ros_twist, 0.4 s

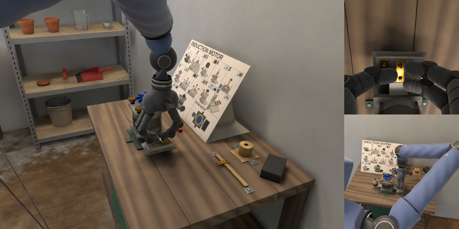R 672 -172 60, -8 -2 -100, -99 -7 8, 8, tips 0 -18 159, 15 13 161, -15 13 160. Base. Camera 481 -882 542, 28 84 -47, 95 -31 0

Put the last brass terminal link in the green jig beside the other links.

twist: {linear: {x: -0.001, y: 0.002, z: 0.038}, angular: {x: 0.00, y: 0.00, z: 0.00}}
gripper: {position: 0.018}
thumb: {thumb_x: 0.000, thumb_y: -0.005, thumb_z: 0.000}
index: {index_x: 0.000, index_y: 0.014, index_z: 0.000}
middle: {middle_x: 0.000, middle_y: 0.010, middle_z: 0.000}
cmd_vel: {linear: {x: 0.000, y: 0.000}, angular: {z: 0.000}}
